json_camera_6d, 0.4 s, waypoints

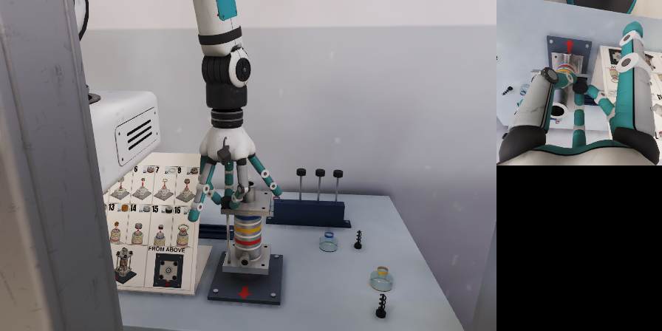R -40 66 745, -1 95 31, -59 -25 77, 22, tips 0 -20 146, 94 -30 144, 12 16 146, -10 14 145, -100 -32 140. Base. Camera 520, -1 -94 -34
{"arm": {"position": [-0.040, 0.066, 0.745], "rotation": [-0.810, 0.178, -0.559, -0.587, -0.254, 0.769], "gripper": 0.022, "thumb": [0.000, -0.020, 0.146], "index": [0.094, -0.030, 0.144], "middle": [0.012, 0.016, 0.146], "ring": [-0.010, 0.014, 0.145], "little": [-0.100, -0.032, 0.140]}, "base": [0.000, 0.000, 0.000]}

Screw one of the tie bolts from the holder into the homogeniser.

{"arm": {"position": [-0.040, 0.067, 0.745], "rotation": [-0.810, 0.179, -0.559, -0.587, -0.254, 0.769], "gripper": 0.034, "thumb": [0.000, -0.025, 0.146], "index": [0.098, -0.031, 0.142], "middle": [0.015, 0.021, 0.146], "ring": [-0.014, 0.019, 0.145], "little": [-0.102, -0.033, 0.138]}, "base": [0.000, 0.000, 0.000]}
